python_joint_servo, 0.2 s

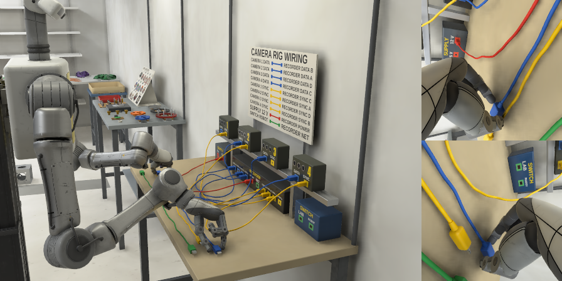R joints -3 23 -25 117 -29 -85 15, 482 -377 15, -1 -64 -77, 100 -2 0, 12, tips 15 30 135, 16 71 136, 7 47 80, -11 44 71. L joints 6 27 -39 116 -24 -97 24, 494 315 16, -5 64 -76, -100 1 7, 12, tips 15 -31 134, 17 -72 135, 7 -47 80, -11 -43 71. Torso joints 821. Base. Camera 57 -1441 652, 35 90 -27, 93 -36 0
right.servo_j([-0.058, 0.404, -0.436, 2.039, -0.509, -1.480, 0.264])
right.gripper.move(0.012)
right.move_thumb(0.015, 0.030, 0.135)
right.move_index(0.016, 0.071, 0.136)
right.move_middle(0.007, 0.047, 0.080)
right.move_ring(-0.011, 0.044, 0.071)
left.servo_j([0.112, 0.480, -0.682, 2.019, -0.423, -1.699, 0.414])
left.gripper.move(0.012)
left.move_thumb(0.015, -0.031, 0.134)
left.move_index(0.017, -0.072, 0.135)
left.move_middle(0.007, -0.047, 0.080)
left.move_ring(-0.011, -0.043, 0.071)
torso.move(0.821)
base.move(0.000, 0.000, 0.000)

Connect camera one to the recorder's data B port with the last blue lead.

right.gripper.move(0.003)
right.move_thumb(0.016, 0.036, 0.135)
right.move_index(0.016, 0.065, 0.136)
right.move_ring(-0.011, 0.044, 0.072)
left.gripper.move(0.006)
left.move_thumb(0.016, -0.035, 0.134)
left.move_index(0.017, -0.068, 0.135)
